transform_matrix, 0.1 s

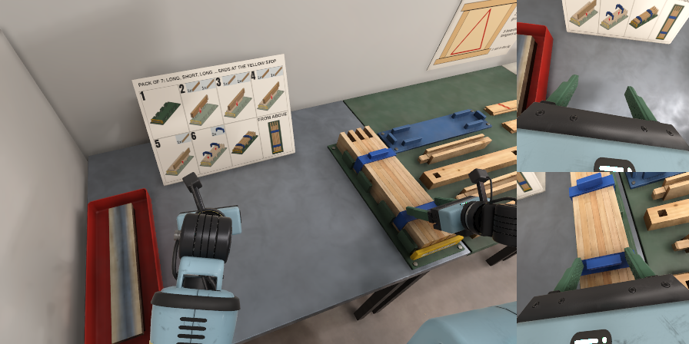R 412 -69 89, 69 12 -72, 16 -99 0, 76. L 445 447 143, 66 -1 -75, -1 -100 0, 85. Base. Camera 96 413 699, 62 -12 -77, -17 -98 1
right matrix: 0.709 0.162 0.686 0.412 0.114 -0.987 0.116 -0.069 0.696 -0.004 -0.719 0.089; gripper: 0.076
left matrix: 0.747 -0.015 0.665 0.445 -0.008 -1.000 -0.013 0.447 0.665 0.005 -0.747 0.143; gripper: 0.085
base: 0.000 0.000 0.000

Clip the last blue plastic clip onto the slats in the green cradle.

right matrix: 0.710 0.162 0.686 0.413 0.114 -0.987 0.116 -0.071 0.695 -0.004 -0.719 0.117; gripper: 0.082
